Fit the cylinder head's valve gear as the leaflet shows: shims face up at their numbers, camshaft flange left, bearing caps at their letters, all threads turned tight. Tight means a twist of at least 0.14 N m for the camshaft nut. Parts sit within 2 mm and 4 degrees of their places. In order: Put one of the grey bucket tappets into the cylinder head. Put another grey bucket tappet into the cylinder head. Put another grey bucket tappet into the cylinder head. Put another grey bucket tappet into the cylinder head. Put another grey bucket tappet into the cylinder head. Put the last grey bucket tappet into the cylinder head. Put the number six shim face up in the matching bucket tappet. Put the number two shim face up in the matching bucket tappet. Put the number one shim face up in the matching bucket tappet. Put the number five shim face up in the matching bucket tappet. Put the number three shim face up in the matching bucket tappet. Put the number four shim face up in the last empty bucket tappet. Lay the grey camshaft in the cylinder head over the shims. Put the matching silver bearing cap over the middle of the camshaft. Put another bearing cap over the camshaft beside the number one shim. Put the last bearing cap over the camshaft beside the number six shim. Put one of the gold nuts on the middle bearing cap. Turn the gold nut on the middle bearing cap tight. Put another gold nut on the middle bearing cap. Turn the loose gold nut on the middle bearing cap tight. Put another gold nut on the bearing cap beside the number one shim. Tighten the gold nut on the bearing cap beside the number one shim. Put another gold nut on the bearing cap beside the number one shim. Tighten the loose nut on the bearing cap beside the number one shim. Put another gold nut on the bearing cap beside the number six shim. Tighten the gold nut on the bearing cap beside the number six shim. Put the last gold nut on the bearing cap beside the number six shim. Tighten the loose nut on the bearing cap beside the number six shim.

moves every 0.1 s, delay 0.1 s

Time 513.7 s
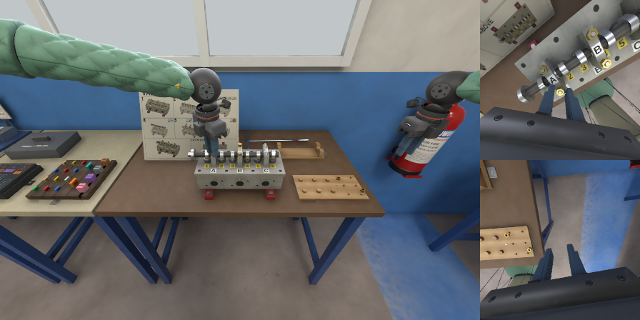C540 R642600379500600500599500515028e684507265 L479598375500600500574500433021e364509332 E500539

L499499499500445500500
L499498499500444500500
L499498499500444500500e511486501
L499498499500444500500
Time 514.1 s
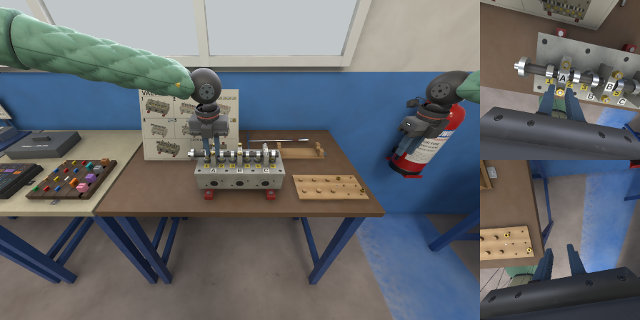C540 R642600379500600500599500515028e684507265 L479598375500600500600500508021e366504331 E500539

L499499498500445500500e513484500
L499499498500444500500
L499498499500444500500
L499498499500448500500e515484500
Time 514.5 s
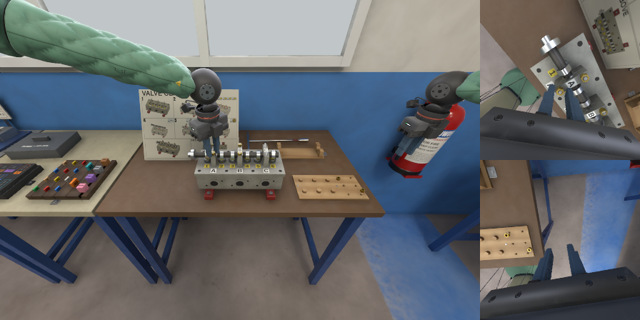C540 R642600379500600500599500515028e684507265 L479598375500600500564500577021e370496329 E500539

L499499499500466500500
hold
L499499499500498500500
L499498500500500500479
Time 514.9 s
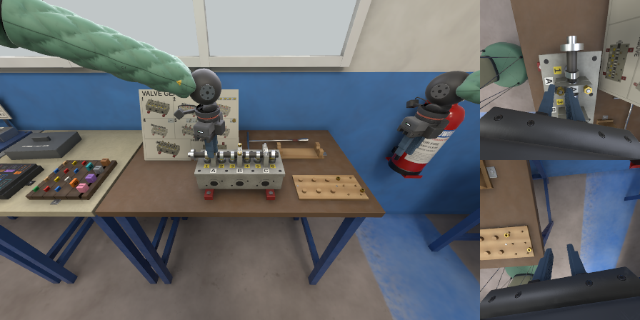C540 R642600379500600500599500515028e684507265 L479598375500600500529500596021e372491328 E500539

hold
hold
hold
hold
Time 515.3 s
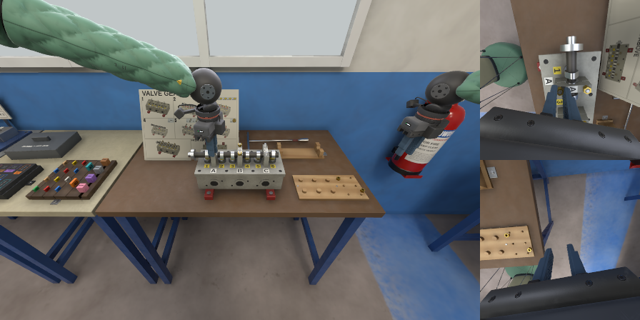C540 R642600379500600500599500515028e684507265 L479598375500600500529500596012e373491328 E500539

hold
L499499499500504500500
L499499499500522500500
L499499499500542500500
L499499499500552500500e494521509
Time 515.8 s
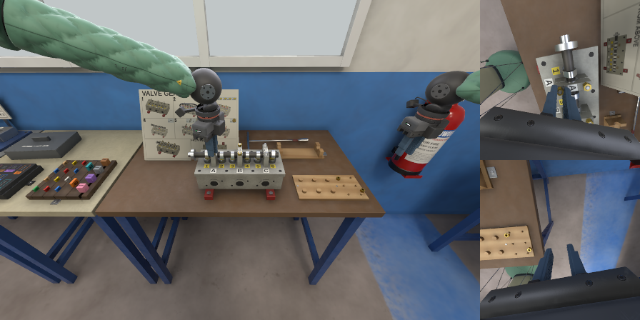C540 R642600379500600500599500515028e684507265 L479598375500600500548500588012e372492328 E500539

L499499499500554500500
L499499499500554499500e495521509
L499499499500555499500
L499499499500555499500e496519508
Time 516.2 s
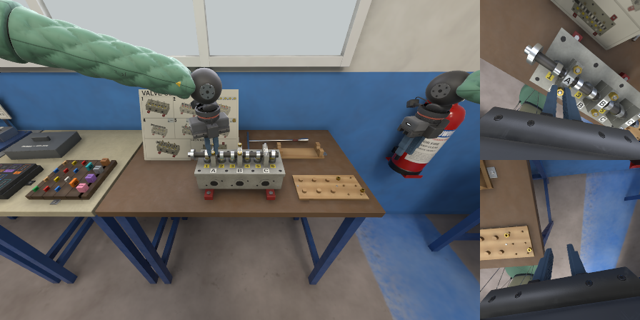C540 R642600379500600500599500515028e684507265 L479598375500600500596500529012e368500330 E500539

L499499499501555500500
L499499499501555500500
L499499499500555499500e498518507
L499499499500555499500
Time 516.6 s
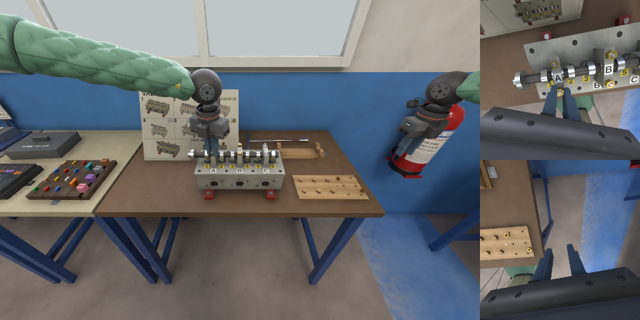C540 R642600379500600500599500515028e684507265 L479598375500600500587500451012e365507332 E500539

L499499499500554500500e500515507
L499499499500554500500
L499499499500554500500e499515506
L499499499500555500500
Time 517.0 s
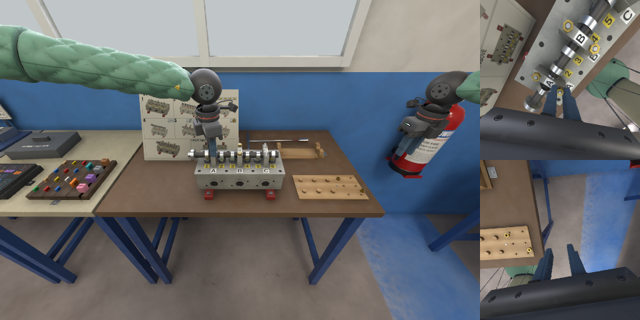C540 R642600379500600500599500515028e684507265 L479598375500600500527500404012e363512333 E500539

L499499499500554500500e500513506
L499499499500554500500
L499499499500555500500e499513505
L499499499500554500500
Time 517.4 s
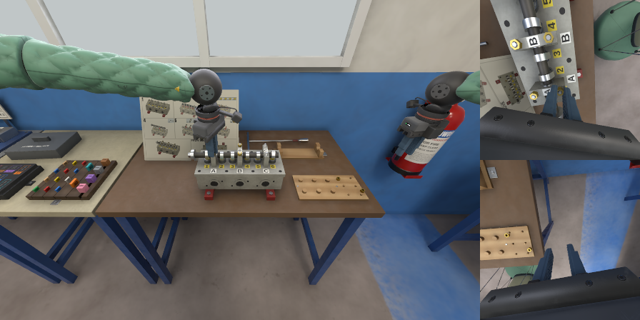C540 R642601379500600500599500515028e684507265 L479598375500600500452500413012e362518334 E500539

L499499499500555500500e501512505
L499499499500554500500
L499499499500555500500e501512505
L499499499500555500500
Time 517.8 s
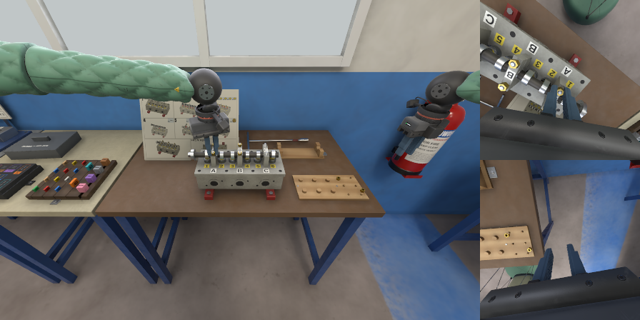C540 R642600379500600500599500515028e684507265 L479598375500600500404500473012e361522335 E500539

L499499499500554500500e501511505
L499499499500555500500
L499499499500551500500e501509504
L499499499500533500500
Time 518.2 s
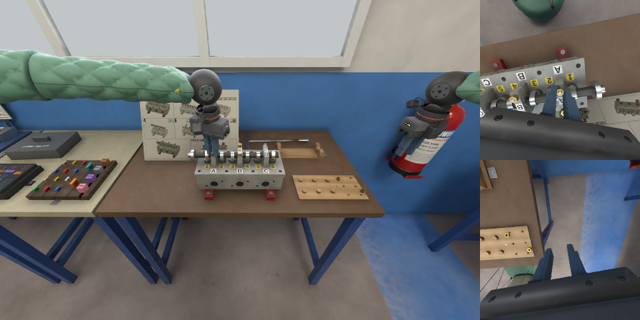C540 R642601379500600500599500515028e684507265 L479598375500600500412500547013e360526335 E500539

L499499499500515500500
hold
hold
R492503495500500500493 L499499499500500500510
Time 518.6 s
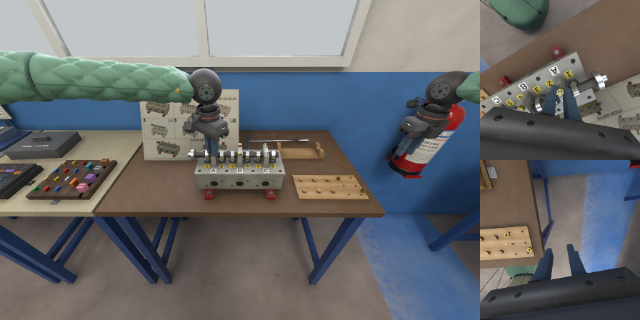C540 R642600379500600500599500515028e684507265 L479598375500600500424500565014e360527336 E500539

R483509491500499500500 L499499499500496500507
R473515486 L499499499500477500500
R465520482501498500500 L499499499500456500500e504495502
R460524480501498500500 L499499499500444500500
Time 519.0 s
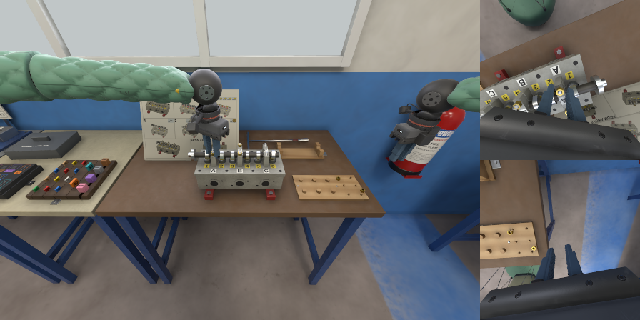C540 R634606375500600500599500516021e684507266 L479598375500600500412500547021e360527336 E500539

R460525480500498500500 L499498498500442500500e505491501
R461527480500498500500 L499499498500441500500
R466527483500498501500 L499498499500443500500e505491501
R477524488 L500499499501443500500
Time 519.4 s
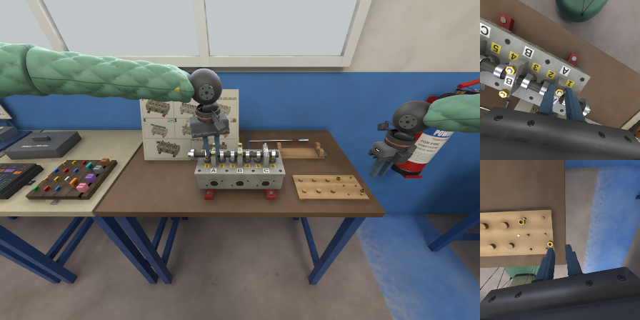C540 R618617367501600500598499519021e682505272 L479598375500600500406499467021e361522335 E500539

R488519493 L500497499501445500500e505490501
R496510497 L498489499500466499500
R498503498 L494481499500485499500
L482484499500493500500
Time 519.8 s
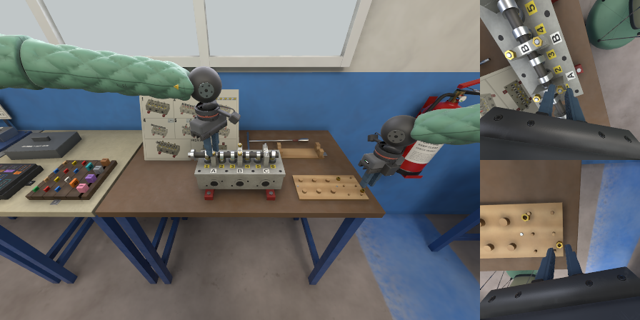C540 R613625365500600500598500520021e680506277 L479596375500600500443500418021e361518334 E500539

L469489501500492500500e481500484
L456496502500489500500e472505477
L449501502500487500500e468510474
L446503502500486500500e468512472
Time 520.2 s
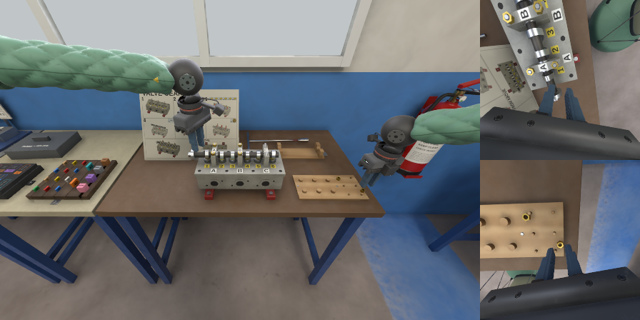C540 R613624365499600500598501520021e680506277 L465592375500600500455500411021e352517326 E500539

L446502502500486500500e468512470
L447503501500486500500e471513470
L447502501500486500500e473513470
L445503502500486501500
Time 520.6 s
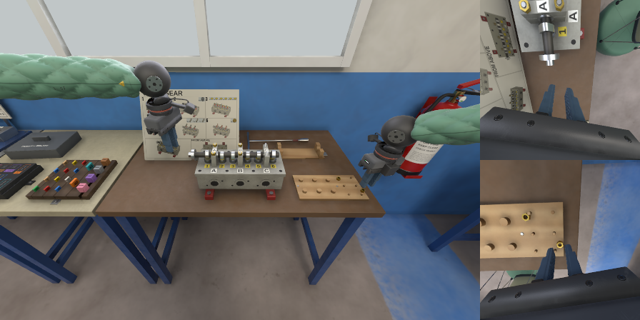C540 R614625365499600500598501520021e681507277 L443594377501600500474500403021e338522312 E500539

L445503502500486501500
L446503502500486500500
L446503502500486500500e480512470
L449503502500486500500
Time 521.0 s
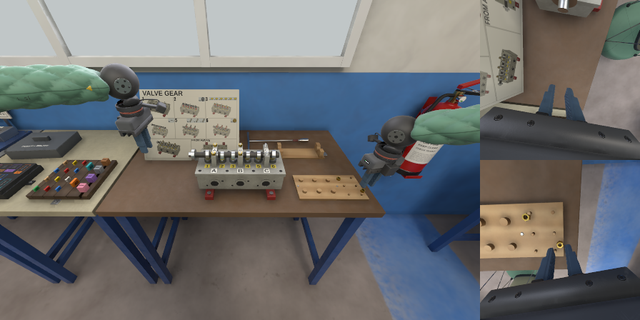C540 R614625365499600500598501520021e681507277 L421596378501600500495500400021e326529297 E500539

L457503501500488501500
L471507501500492501500
L485511501
L496508500500499500500
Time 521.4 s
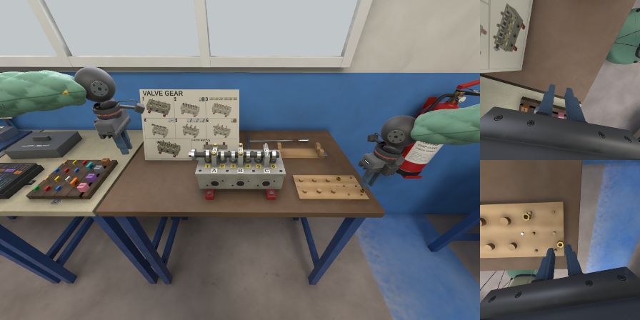C540 R614624365500600500598500520021e681507278 L405599379500600500509500400021e320534286 E500539

L499503499
hold
hold
hold
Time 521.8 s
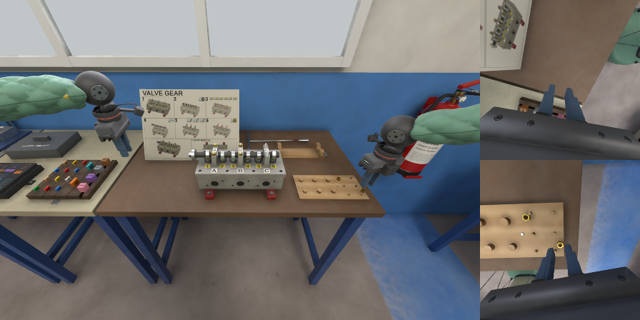C540 R614625365500600500598500520021e681507277 L404600379500600500510500400021e319535285 E500539

hold
hold
hold
R501499499 L501499499
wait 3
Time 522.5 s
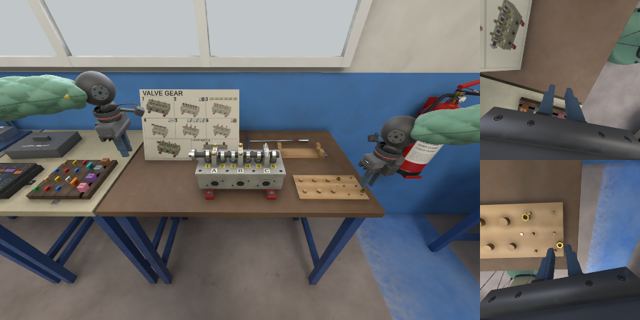C540 R614625365500600500598500520021e681507277 L405601379500600500510500400021e319535285 E500539

R500506500
R500514501
R500518500500499499500
R500516499
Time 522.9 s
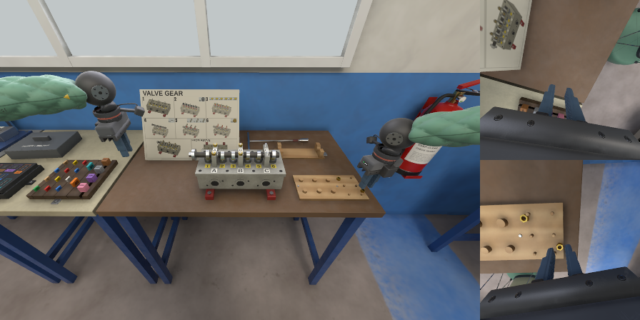C540 R614628366500600500598500520021e680507279 L405600379500600500510500400021e319535285 E500539

R500509499
hold
R500499499
R500499499500500501479
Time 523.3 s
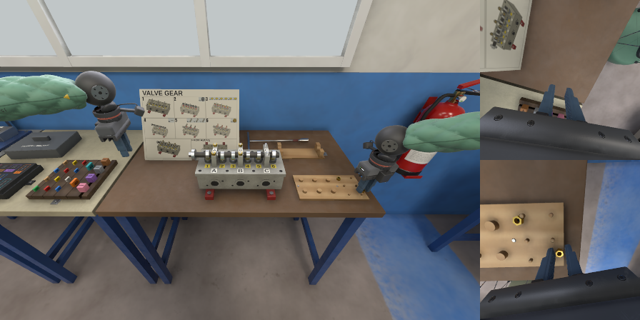C540 R614632366500600500598500520021e680508282 L405601379500600500510500400021e319535285 E500539

R500499499
hold
hold
hold
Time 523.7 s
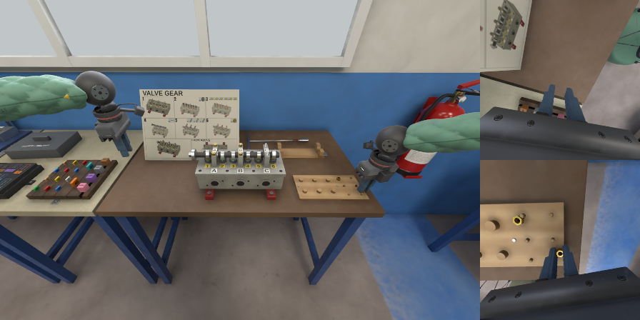C540 R614633366500600500598500520012e680509282 L405601379500600500510500400021e319535285 E500539

hold
R498488499
R493479501501497500500
R479474504501491499500
R465477507500485499500
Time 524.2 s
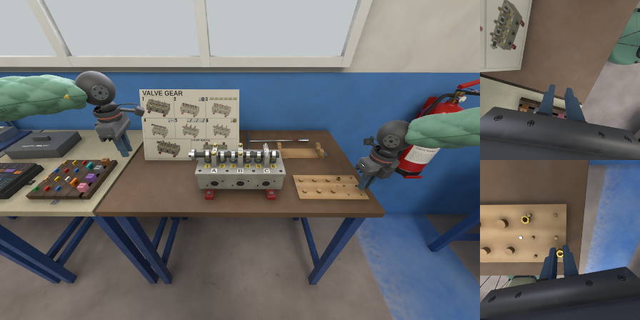C540 R612627366499600501597500523012e680507281 L405600379500600500510500400021e319535285 E500539

R456478510499482500500
R453479512500481500500
R452478512500479500500
R453479510500479501500 L501498498
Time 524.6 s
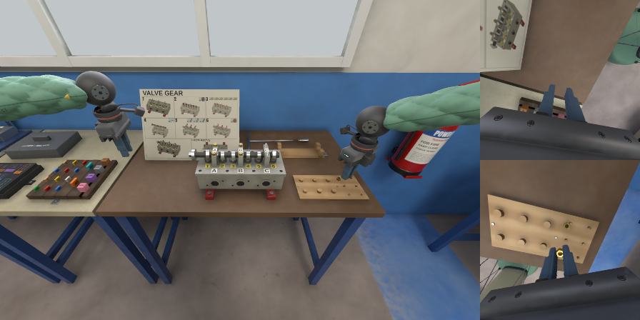C540 R594619371501600500588499548012e671499291 L405601379500600500510500400021e320535285 E500539

R452478510500480501500
R453478511500480501500
R454479511500480501500
R453479511500480501500
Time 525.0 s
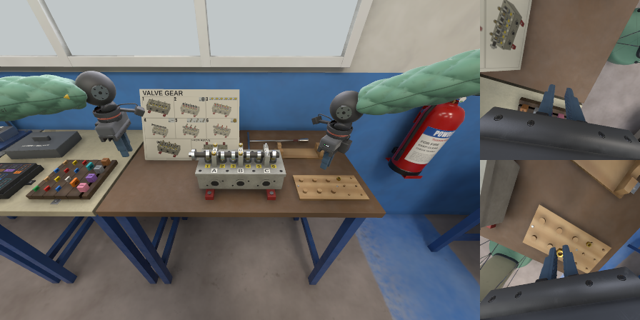C540 R574610375500600500570500571012e659492303 L405601378500600500510500400021e320535285 E500539

R454479510500480500500
R453479511500480500500e474504532
R454479511501481501500e481513531
R456480510500480501500e477510530
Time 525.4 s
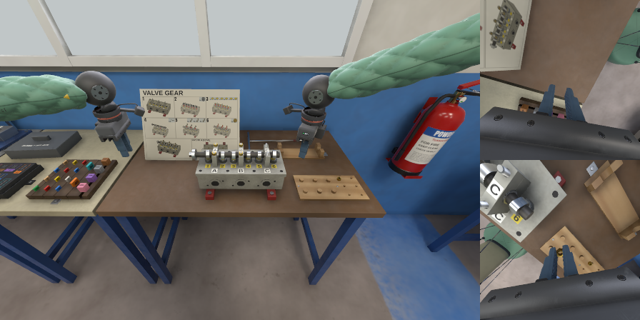C540 R554602380501600500547500588012e648489314 L405601378500600500510500400021e320535285 E500539

R455479511500480501500e469501529
R454480510500480500500e465498528
R456480510501481500500e467501527
R461483509501483501500e478515527
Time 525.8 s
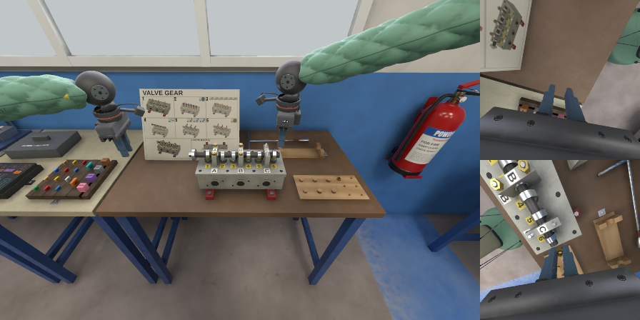C540 R535594385501600500519500598012e637489324 L405601378500600500510500400021e320535285 E500539

R473493506500488501500e489525525
R487504503500494501500e494527521
R496506501e497518513
R500502499
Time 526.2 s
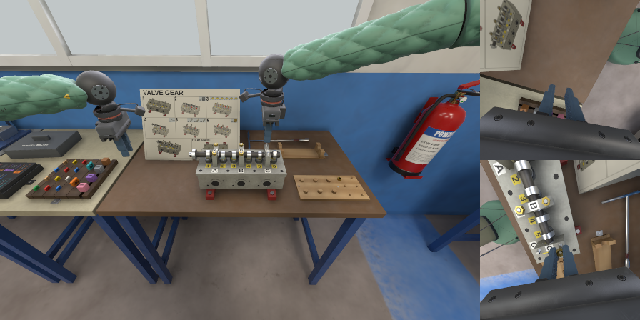C540 R525592387500600500505500600012e632495332 L406601378500600500510500400021e320535285 E500539

hold
R500499498
hold
R501499500500499500500
